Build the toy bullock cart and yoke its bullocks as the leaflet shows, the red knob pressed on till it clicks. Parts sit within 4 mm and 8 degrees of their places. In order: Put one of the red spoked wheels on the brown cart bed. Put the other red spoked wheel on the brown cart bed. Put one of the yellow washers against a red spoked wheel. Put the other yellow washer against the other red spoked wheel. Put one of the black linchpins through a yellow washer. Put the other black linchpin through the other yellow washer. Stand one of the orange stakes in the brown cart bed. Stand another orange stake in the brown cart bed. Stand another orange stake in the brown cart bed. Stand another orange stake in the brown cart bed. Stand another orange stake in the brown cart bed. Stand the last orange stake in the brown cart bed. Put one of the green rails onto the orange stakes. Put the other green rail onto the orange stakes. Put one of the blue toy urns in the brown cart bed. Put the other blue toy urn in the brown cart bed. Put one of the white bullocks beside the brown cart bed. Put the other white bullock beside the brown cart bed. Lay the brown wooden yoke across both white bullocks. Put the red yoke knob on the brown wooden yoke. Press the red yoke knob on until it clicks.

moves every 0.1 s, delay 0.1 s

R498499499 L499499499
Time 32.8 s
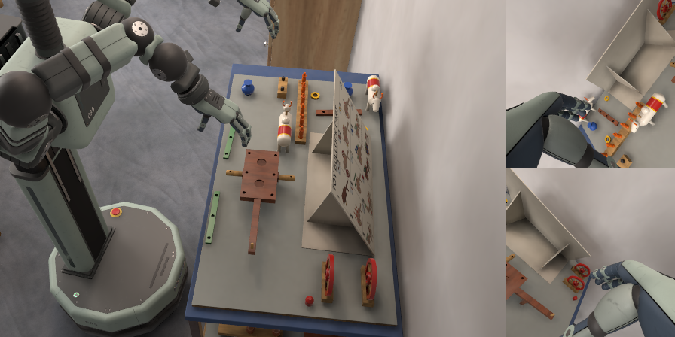C551 R489691427500600500597500477080t513490603i518589604m503590605r489590602e409640396 L507705531499600500403499523081t513510603i518411604m503411605r489410602e440662584

L498506500
L498518502500501499500
R499500500 L499532506500502498500
L500543509499502497500
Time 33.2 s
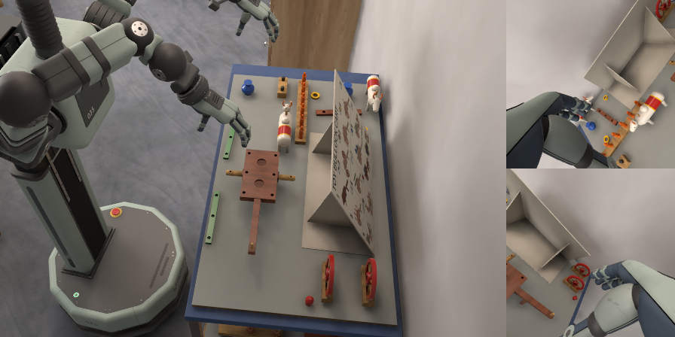C551 R489691427500600500597500476080t513490603i518589604m503590605r489590602e409640396 L507712532501600500403501525081t513510603i518411604m503411605r489410602e440666587

L499550509499503497500
L499553509499503497500
L499552509499503497500
L499549508499503497500
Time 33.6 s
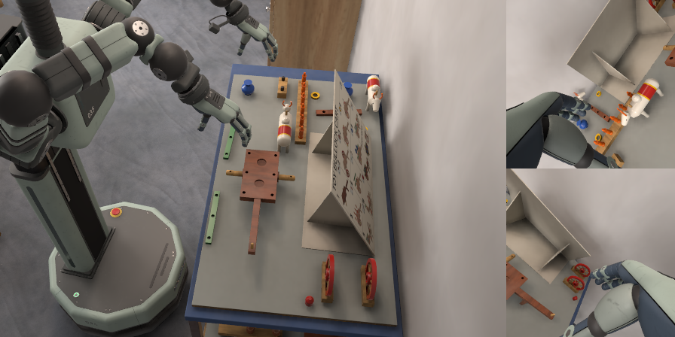C551 R489691427500600500597500477080t513490603i518589604m503590605r489590602e409640396 L508733536505600498404505529081t513510603i518411604m503411605r489410602e439680594

L498541507
L498531505500501498500
L499519503
L499507501
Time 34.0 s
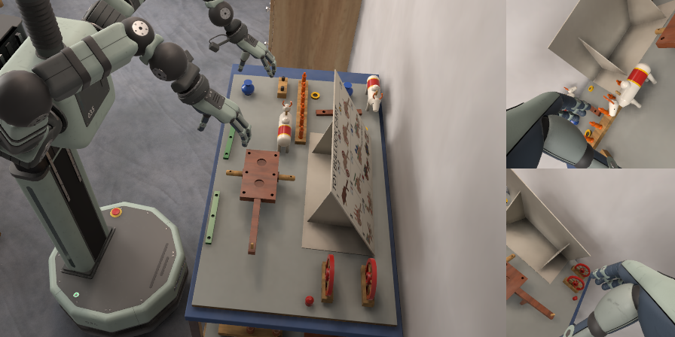C551 R489691427500600500597500476080t513490603i518589604m503590605r489590602e409640396 L508747538507600498405507531081t513510603i518411604m503410605r489410602e437689597

hold
hold
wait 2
L498498499
hold
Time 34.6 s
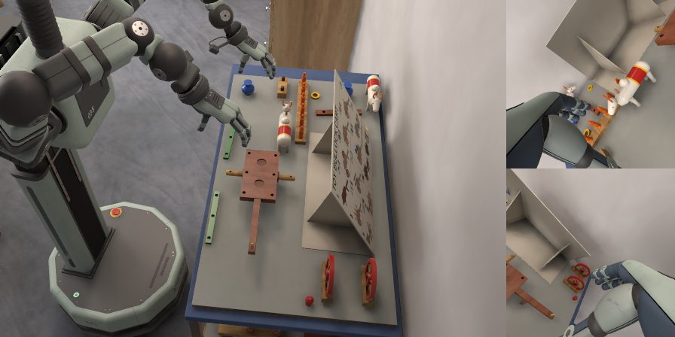C551 R489691427500600500597500476080t513490603i518589604m503590605r489590602e409640396 L508748538507600498405507531081t513510603i518411604m503411605r489410602e437689598

hold
L498499499
B502499504
B506497516
B511493532
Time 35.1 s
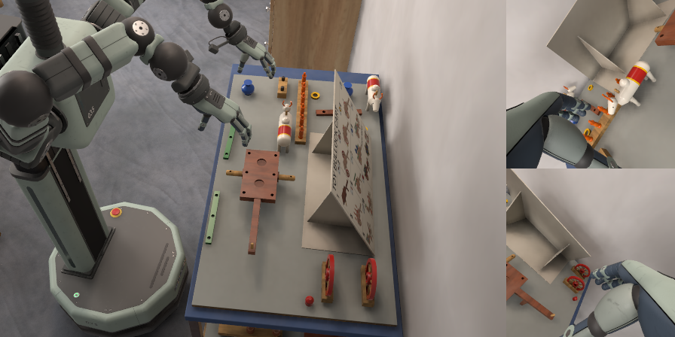C551 R490691428500600500598500478080t513490603i518589604m503590605r489590602e411640396 L507747540507600498405508529081t513510603i518411604m503410605r489410602e436689598

B517490548
B522488560
R500500498 B526487569
B527486573
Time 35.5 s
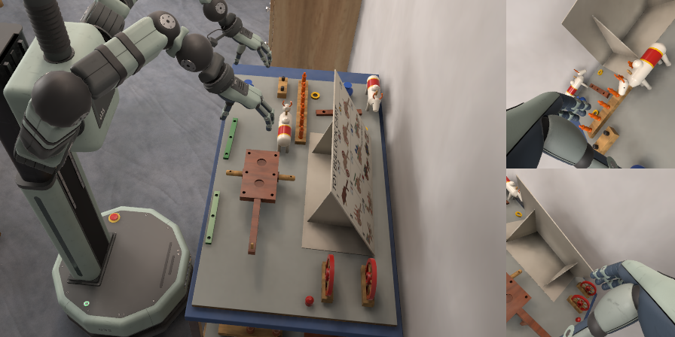C551 R505691441500600501600500494080t513490603i518589604m503590605r489590602e432640397 L504747554507600499401507513081t513510603i518411604m503410605r489410602e424689600

B527486573
B526487570
B523488562
B518490551
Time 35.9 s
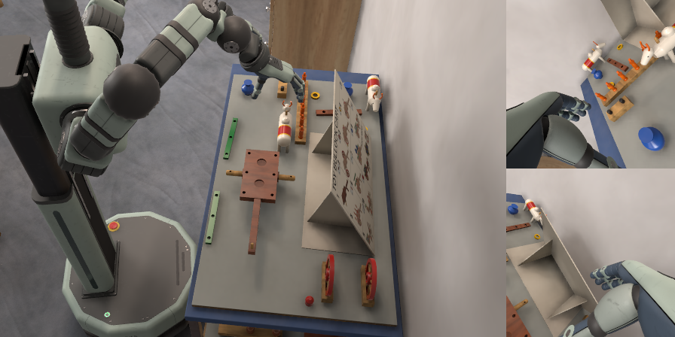C551 R521691461500600500599500514080t513490603i518589604m503590605r489590602e458640403 L497747571507600500401507493081t513510603i518411604m503411605r489410602e409689600

B513493537
B507496521
hold
hold
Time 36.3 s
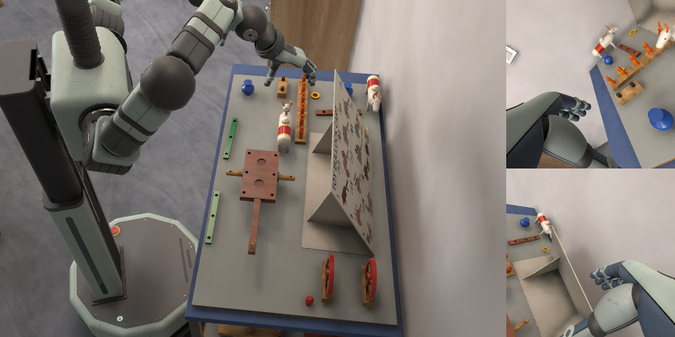C551 R525691468500600500598500521080t513490603i518589604m503590605r489590602e466640406 L493747577507600501401507486081t513510603i518411604m503410605r489410602e403689599

hold
hold
hold
hold
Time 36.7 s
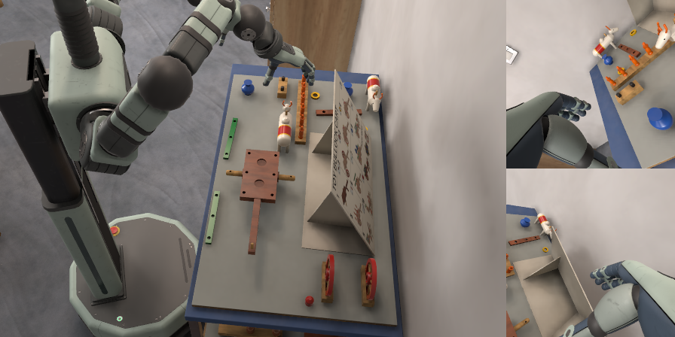C551 R525691468500600500598500521080t513490603i518589604m503590605r489590602e466640406 L493747576507600501401507486081t513510603i518411604m503410605r489410602e403689599

hold
hold
hold
Rr500499500
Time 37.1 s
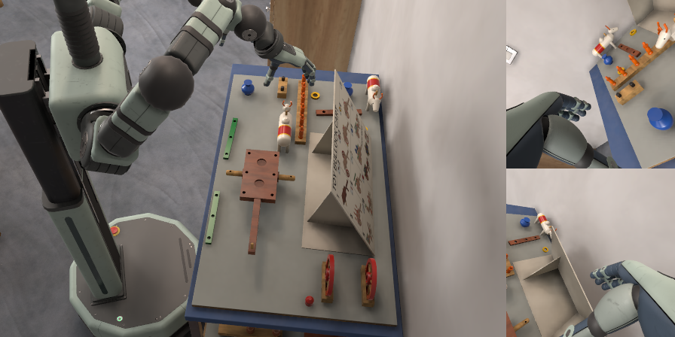C551 R525691468500600500598500521080t513490603i518589604m503590605r489590602e466640406 L493747576507600501401507486081t513510603i518411604m503411605r489410602e403689599

Ri501500500m501500500r500483501
Ri502500500r501456489
Rm502500500r502447464
Rr502463455
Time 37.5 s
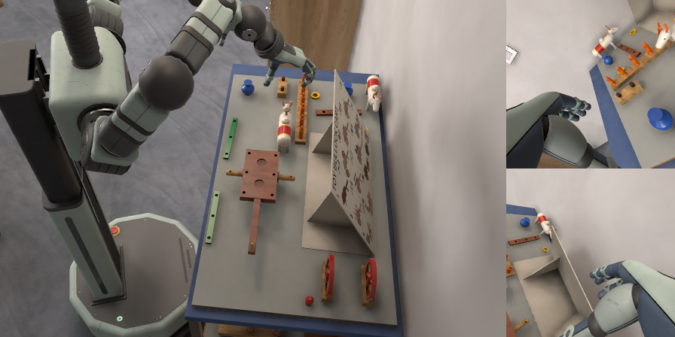C551 R525691468500600500598500521080t513490603i519589604m504590605r490547592e466640406 L493747576507600501401507486081t513510603i518411604m503410605r489410602e403689599

Rr501486465
hold
Rr500500495
R499501497t500501500i500496501m500498500
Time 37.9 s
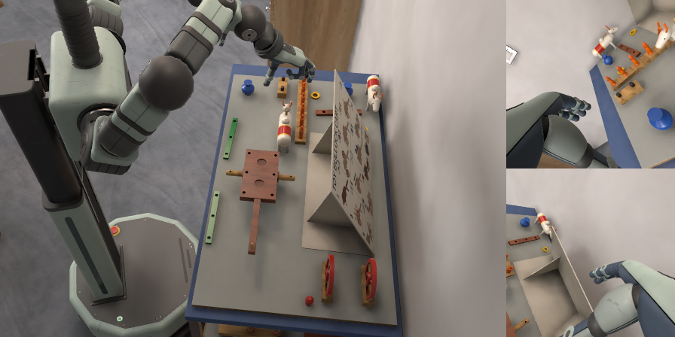C551 R525691468500600500598500521080t513489603i520589604m505590605r491534557e466640406 L493747576507600501401507486081t513510603i518411604m503410605r489410602e403689599

R494507490500501500500t500505501i500492501m500495500
R488514482500502500500t500508501i500490501m500492500
R481521472500503500500t500510501i500489500m500490500
R477527465500504500500t500511500i500489500m500489500
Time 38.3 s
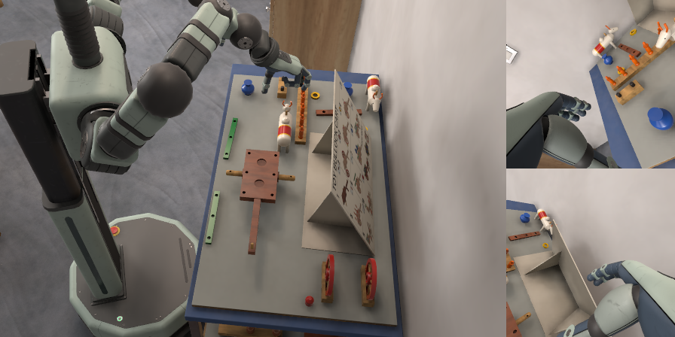C551 R521697462500600500598500519070t513497604i520578606m505582605r491534556e465642399 L493747576507600501401507486081t513510603i518411604m503410605r489410602e403689599

R477531461500505500500t500511500i500489500m500489500
R478533460500505500500t500511500i500489500m500488500
R480534459500505500500t500511500i500489500m500488500
R483534458500505500500t500512500i500490500m500488500
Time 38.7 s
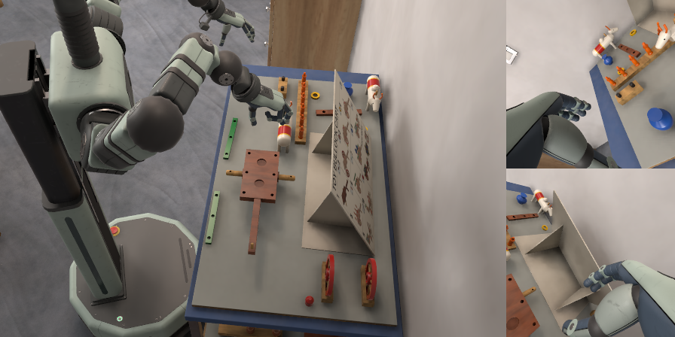C551 R511710446500600500599500512043t513510605i520564606m505568605r491534556e462648384 L493747576507600501401507486081t513510603i518411604m503410605r489410602e403689599

R489534457500505500500t500511500i500495500m500493500
R496534457500505500500t500503500i500496500m500495500e500533466
R507533458500505500500t500503500m500496500e502538468
R517531459500505500500i500497499m500498499
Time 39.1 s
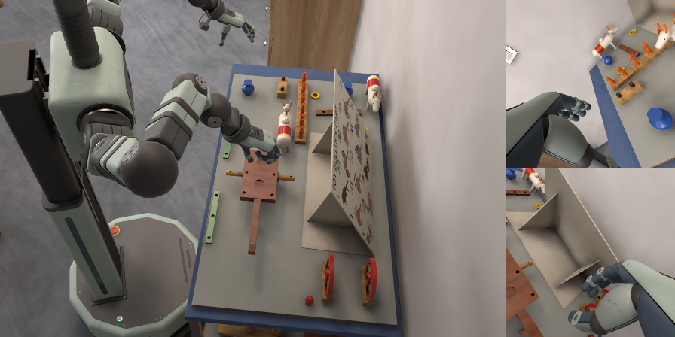C551 R510725429501600501600499505027t513518605i520558606m505559605r491534556e461661370 L493747576507600501401508486081t513510603i518411604m503410605r489410602e403689599

R526528462500504500500t501510498i500494499m500495499r500500498
R531527464499504500500t500502500i500501500m500499500r500500499
R533526464499504500500t500504499i500499500m500498500
R534525465500504500500t499497501i500503501m500502501r500500501
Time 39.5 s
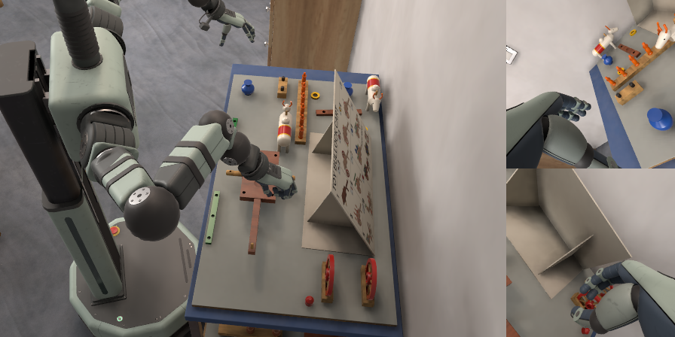C551 R522736413500600500600500499020t513523604i520556605m505556605r491534555e461675361 L493747576507600501401507486081t513510603i518411604m503411605r489410602e403689599

R535524466500503499500i500502500
R536524466500503499500
R537524466500504499500
R537523468500504499500
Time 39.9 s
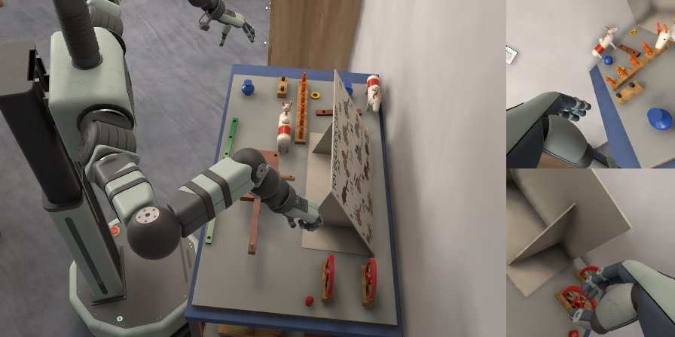C551 R537747399500600501600500494024t513521605i520558605m505558606r491534556e461683359 L493747576507600501401507486081t513510603i518411604m503410605r489410602e403689599

R536521470500503499500
R533520473500503499500
R524519481
R513517490500501499500
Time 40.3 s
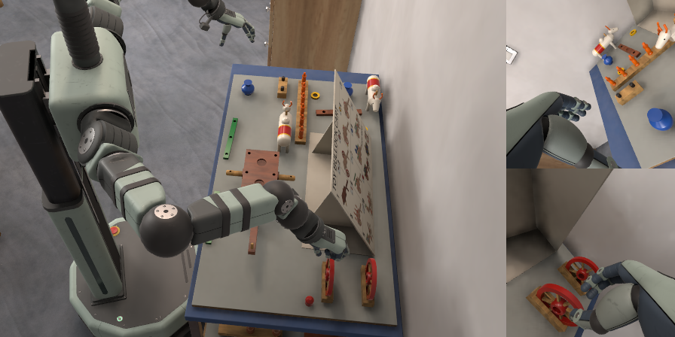C551 R550756387500600500599500489024t513521605i520558605m505558606r491534556e467684362 L493747576507600501401507486081t513510603i518411604m503410605r489410602e403689599

R504510496
hold
hold
R499499501
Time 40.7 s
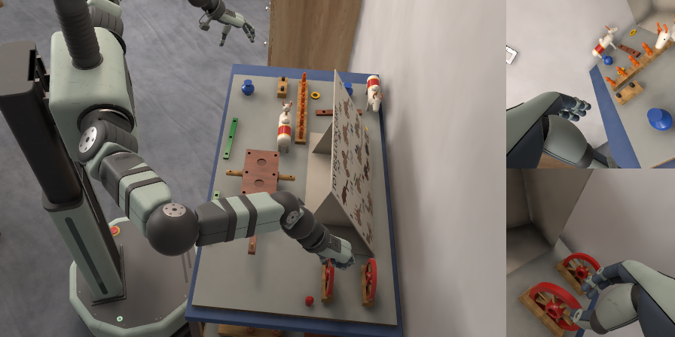C551 R551759386500600500599500489024t513521605i520558605m505558606r491534556e468685362 L493747576507600501401507486081t513510603i518411604m503410605r489410602e403689599

R500500501
R500505501
R500511501
R500514501
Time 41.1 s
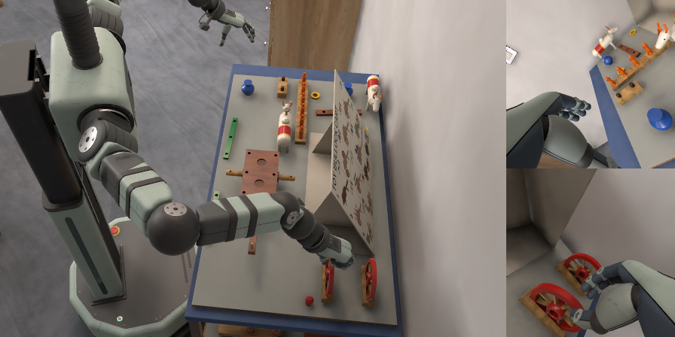C551 R552761386501600500599499489024t513521605i520558605m505558606r491534556e469685363 L493747576507600501401507486081t513510603i518411604m503410605r489410602e403689599

R500512501
R499507500
hold
hold
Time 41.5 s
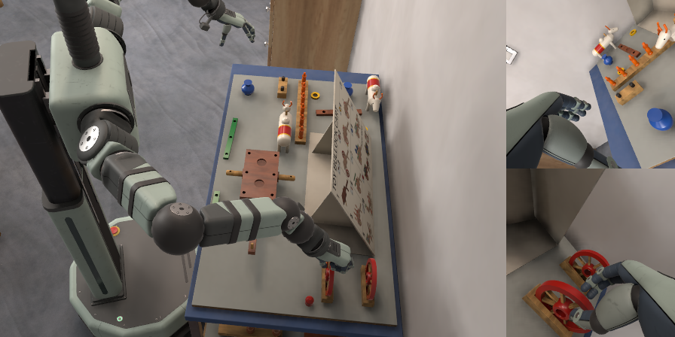C551 R552765386501600500599499489024t513521605i520558605m505558606r491534556e470686364 L493747576507600501401507486081t513510603i518411604m503410605r489410602e403689599

Rt500503500i500499500m500498500
Rt500506500i500496500m500494500
hold
Rt500505500i500496500m500494500
Rt500505500i500496500m500494500
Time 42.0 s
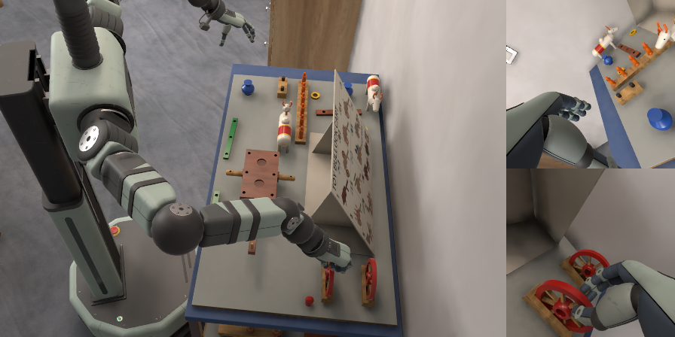C551 R552765386501600500599499489013t513527605i520554605m505552606r491534556e470686364 L493747576507600501401507486081t513510603i518411604m503410605r489410602e403689599

Rt500505500i500496500m500494500
Rt500505499i500496500m500494499
Rt500500499i500495500m500499499
Ri500495500
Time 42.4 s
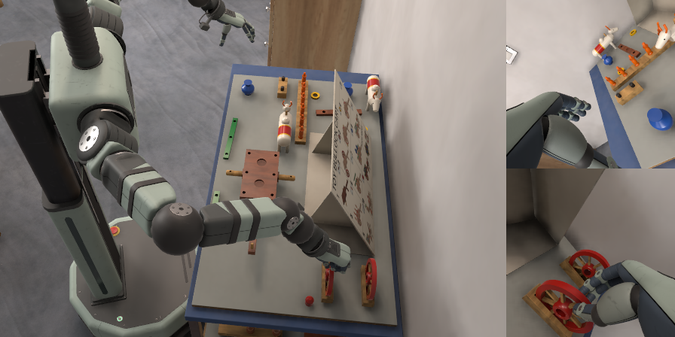C551 R552765386501600500599499489007t513529605i520549605m505548606r491534556e470686364 L493747576507600501401507486081t513510603i518411604m503410605r489410602e403689599

Ri500495500
Rt500506499i500500499m500497499
Rt501511497i499499498m500495498r500500498
Rt501515496i499497498m499494498
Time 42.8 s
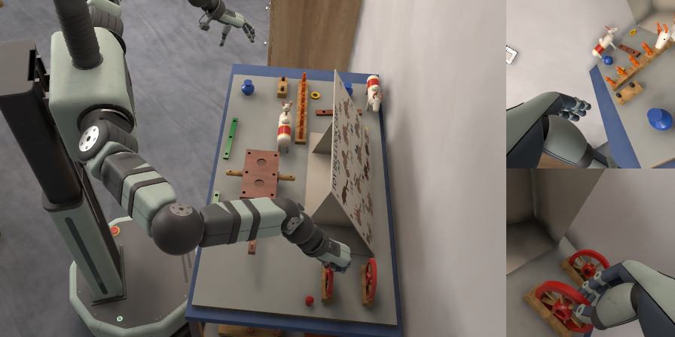C551 R552765386501600500599499489006t513529604i520548605m506548605r491534555e470686364 L493747576507600501401507486081t513510603i518411604m503410605r489410602e403689599

Rt501513496i499495498m499494497r500500497
Rt501511496m499493497
Rr500500498
Rr500500498
hold
Rr500500498
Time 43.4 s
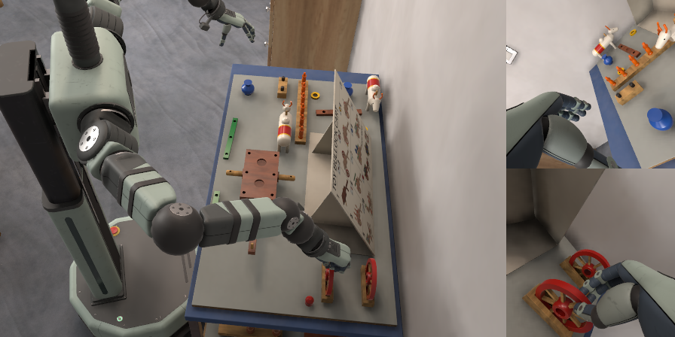C551 R552765386501600500599499489005t513530604i520548605m505548605r491534550e470686364 L493747576507600501401507486081t513510603i518411604m503410605r489410602e403689599

hold
Rr500501498
R498498500
hold
Rr500501498
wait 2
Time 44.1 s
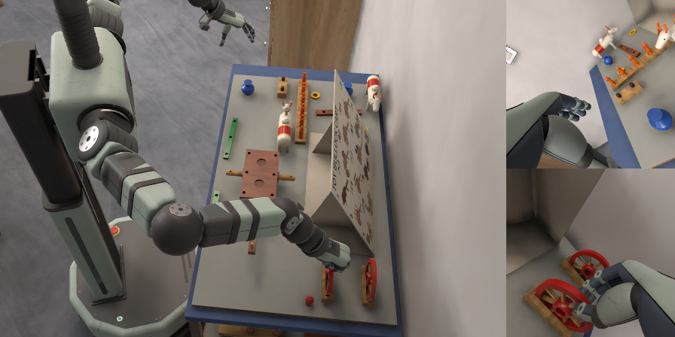C551 R552765386501600500599499489005t513530604i520548605m505548605r491535548e469686363 L493747576507600501401507486081t513510603i518411604m503411605r489410602e403689599

R499494500
R498489500
R498484500
R498483501e498498499
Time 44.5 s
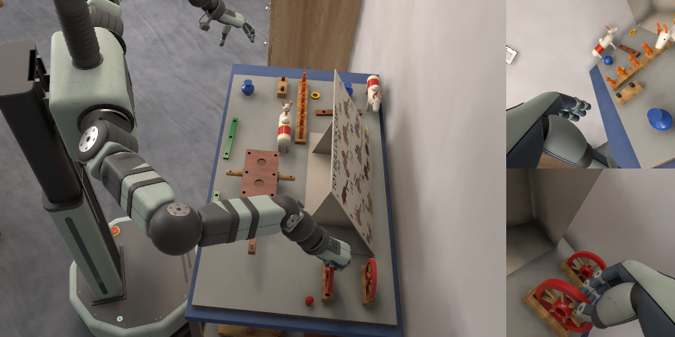C551 R552761386501600500599499489005t513530604i520548605m505548605r491536547e468685363 L493747576507600501401507486081t513510603i518411604m503410605r489410602e403689599

R495483507
R488485515
R480487529500499499500
R473489541499499498500
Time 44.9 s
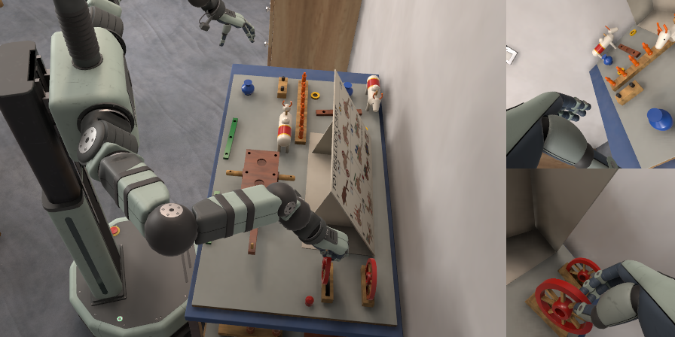C551 R548755393501600500599499489005t513530604i520548605m505547605r491536547e467683362 L493747576507600501401507486081t513510603i518411604m503410605r489410602e403689599

R472492549499499498500
R477495553500499498500
R484499555500499498500
R490502557500499499500e532482540
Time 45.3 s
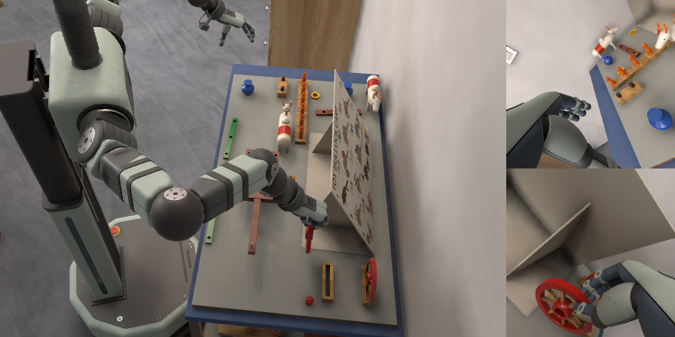C551 R539753414505600499599495491005t513530604i520548605m505547605r491536547e473676370 L493747576507600501401507486081t513510603i518411604m503410605r489410602e403689599

R494504558500499499500e534486547
R496506558500499499500
R497508557
R498509557501499499500
